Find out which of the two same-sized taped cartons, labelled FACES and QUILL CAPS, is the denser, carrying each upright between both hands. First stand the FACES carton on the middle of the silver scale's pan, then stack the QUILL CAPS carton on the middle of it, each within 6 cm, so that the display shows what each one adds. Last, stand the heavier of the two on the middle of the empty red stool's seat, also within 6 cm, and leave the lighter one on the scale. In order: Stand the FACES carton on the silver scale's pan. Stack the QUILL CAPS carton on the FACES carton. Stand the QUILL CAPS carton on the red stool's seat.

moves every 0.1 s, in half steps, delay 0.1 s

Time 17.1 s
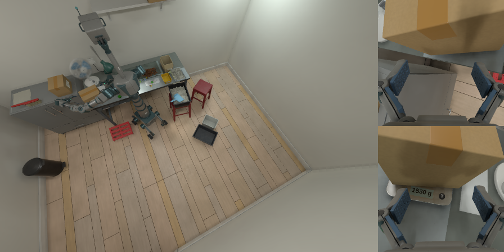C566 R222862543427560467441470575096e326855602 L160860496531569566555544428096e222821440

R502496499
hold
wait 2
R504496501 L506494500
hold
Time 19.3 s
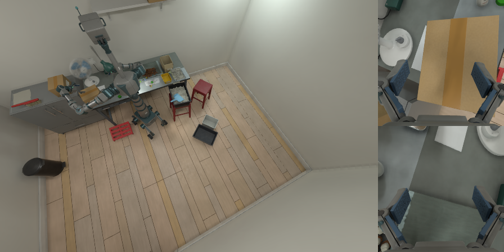C566 R249854590445581481434471569096e348836633 L190829520533570563566531431096e225815430

R558478541508498490500 L582506561499498496500
R557478537508500490500 L582508561499496496500
R559476534508500490500 L584508561498496494500
R559474534506500490500 L584508561498498494500
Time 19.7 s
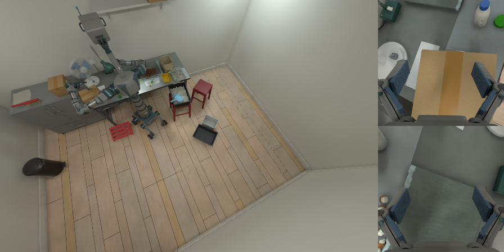C566 R261849599451586486431472567096e357831638 L208831534534571562568527432096e224818433

R558474532506500490500 L582510561499498496500
R558474531506500490500 L583512563499498496500
R559472528508500490500 L583512563499496496500
R560472526508500490500 L582510561499496496500
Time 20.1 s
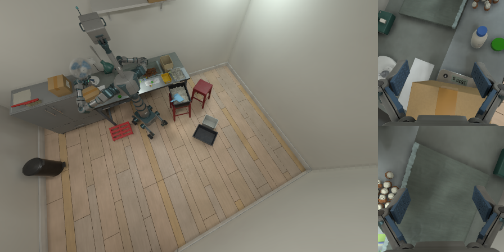C566 R273844606457590490430474566096e365824642 L225834547535570562570524433096e222824442

R560470524506500492500 L582508561499498496500
R559468522506500492500 L579508558497498497500
R550472518506500492500 L566506547
R535480514504500493500 L548504533499498498500
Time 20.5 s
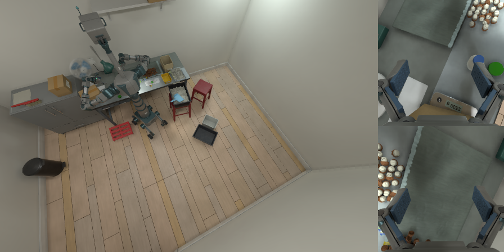C566 R286837611462592495428474565096e374818644 L242836560536571561572521434096e221830455

R518488506 L525502516
R506494500 L509498504
hold
hold
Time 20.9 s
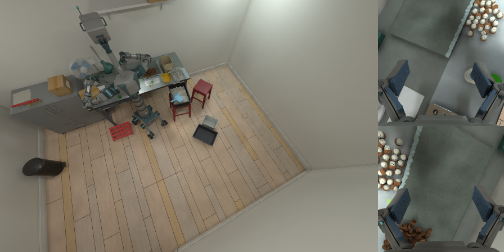C566 R289836613464593496428475564096e375817645 L246837564536571561573520434096e221831458

hold
hold
R499498496 L497498497
L497500497
hold
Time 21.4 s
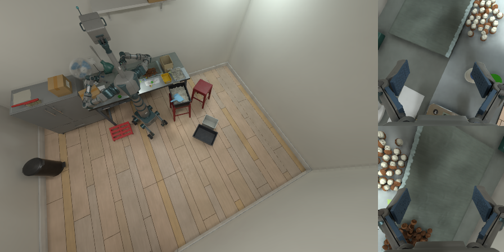C566 R289836613464593496428475564096e375817645 L246837564536570561573520434096e221831458

hold
hold
B499500500
B494503499
B485506498
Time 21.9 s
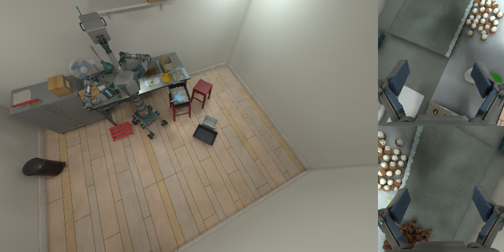C566 R289836612464593495428476565096e375817644 L246837564536571561573520434096e221832457

B476510496
B468513495
B460517494
B453519493
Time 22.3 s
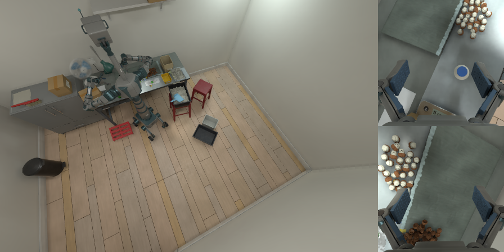C566 R298836600464593496429475566096e384817631 L254837552537571560572520433096e227831445

B448521492
B443523491
B439525490
B437525490
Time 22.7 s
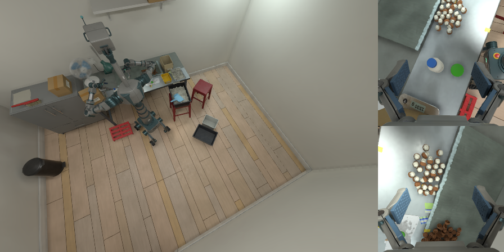C566 R312836578464593497430475567096e399817606 L267837531539570560570520431096e238831425

B436526490
R499498498 L499498498 B437526490
B438526490
B440524491
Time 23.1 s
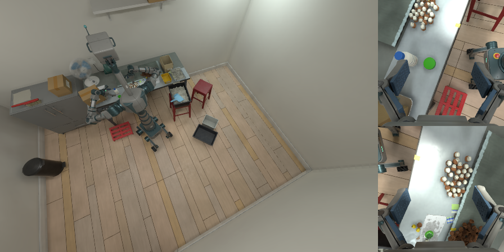C566 R328836552464593498433475570096e416817578 L281837506540570559568520429096e249831402

B444523492
B450521492
B456518493
B462515494
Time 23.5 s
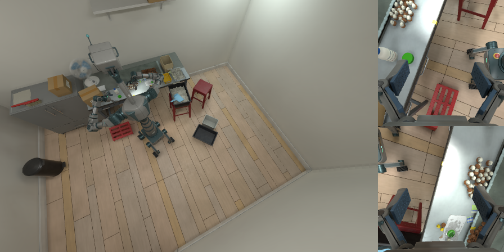C566 R340836530464593499434475571096e428817555 L292837486542570558566520428096e257832383

B470512495
B479509497
B487505498
hold
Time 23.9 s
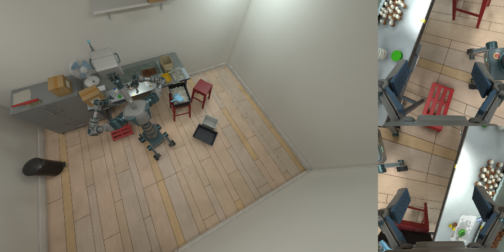C566 R345836521464593500435475572096e434817544 L297837477542570557565520427096e261832375

B500503500
B502507500
B502512498
B503516497
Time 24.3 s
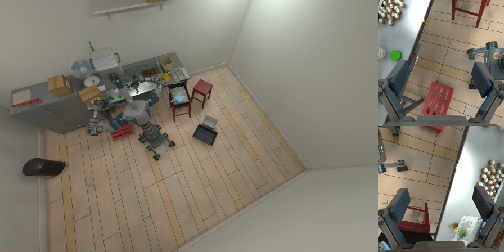C566 R344836521464593499435475572096e432817542 L296837477542571557565520427096e259832373

B504521497
B504525497
B504529496
B505532495
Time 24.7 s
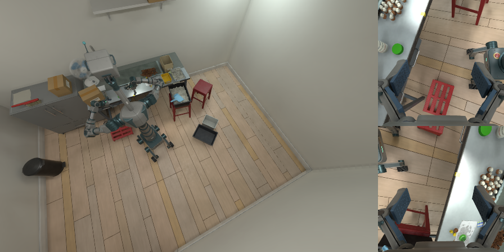C566 R335836514464593500436475573096e424817536 L287837471543571556564520426096e249831368

B505536494
B506540493
B507544493
B507548493
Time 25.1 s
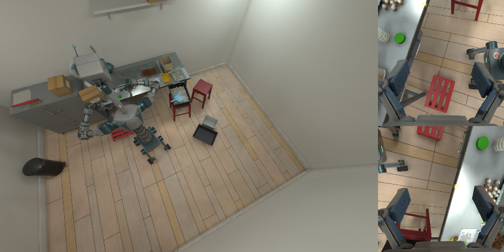C566 R323836505464593501437475574096e412817525 L274837463544571556563520425096e234831361

B507552493
B508555492
B509557491
B510560491
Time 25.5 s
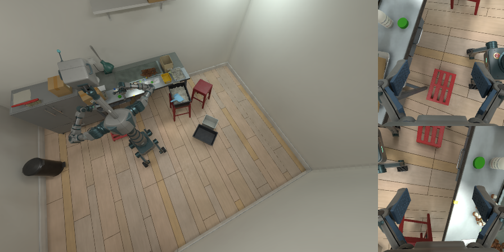C566 R306836493464593502439475575096e395817510 L256837452545570555561520423096e214831350

B510562491
B510565490
B510567489
B511569489
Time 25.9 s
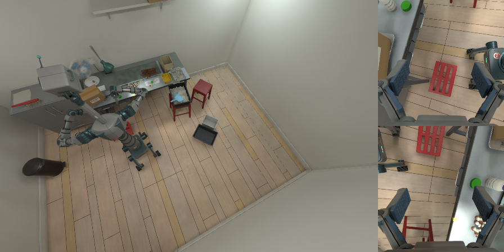C566 R285836479464593503442475577096e375817494 L234837439547570553559520422096e188831340

B511570490
B511572489
B511573489
B511574489
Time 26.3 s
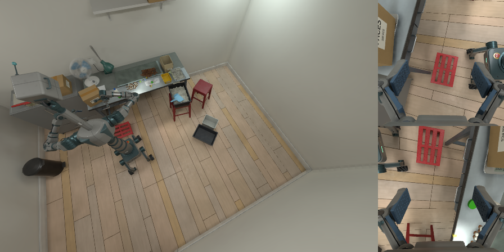C566 R261836464464593504444475579096e352817476 L208837426549570552556520420096e160831328

B511574489
B512575489
B512575489
B512574488
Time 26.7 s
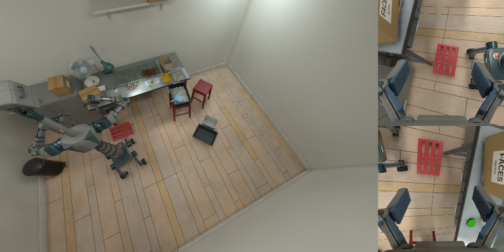C566 R236836450464593505447475581096e327817459 L182837414550570550553520418096e130831317

B511574488
B511573489
B511572489
B511571489
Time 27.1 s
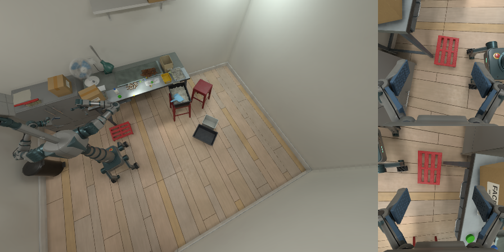C566 R211836436464593506450475583096e302817442 L155837402552570548550520416096e100831308

B511569490
B511567490
B510565490
B509563491
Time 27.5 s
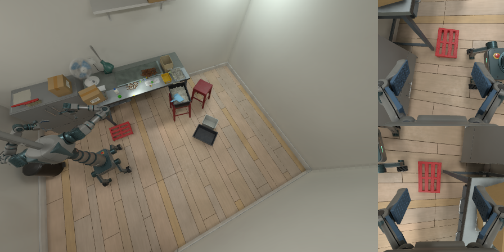C566 R186836425465593507452475584096e278817428 L130837392554570547548520414096e073831300

B509561491
B509558491
B509555491
B508552492
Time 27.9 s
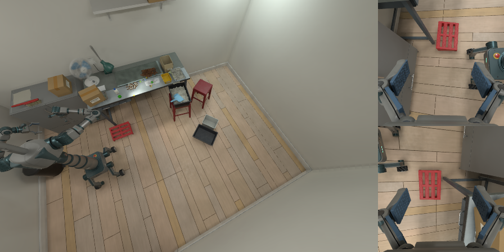C566 R165836415465593508454475586096e258817416 L108837384555570545546520413096e049831294

B507549493
B507545493
B506542494
B505538494
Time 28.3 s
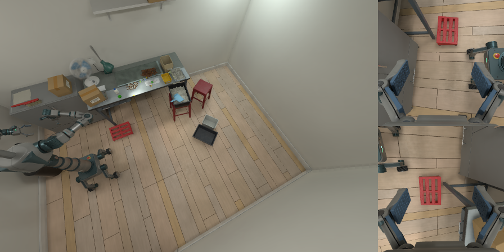C566 R149836408465593509456475586096e241817407 L091837378556570544544520412096e029831289

B505534495
B505530496
B504526496
B503521496
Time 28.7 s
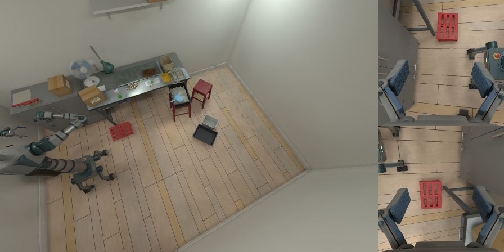C566 R137836403465593510457475587096e230817401 L079837375557570543543520412096e017832286

B503517497
B502513498
B501509499
hold
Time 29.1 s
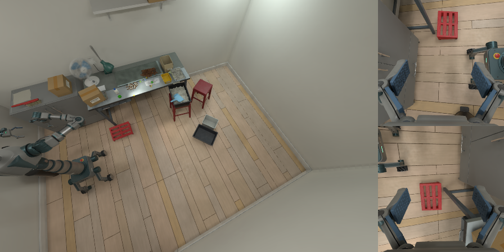C566 R133836402465593510458475587096e225817398 L074837373557570543542520411096e011832285

hold
hold
B501500500
B506500499
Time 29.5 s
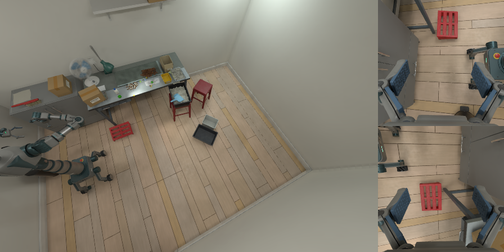C566 R133836402465593510458475587096e225817398 L075837373557570543542520411096e011832285

B514500497
B523500495
B532500494
B541499493
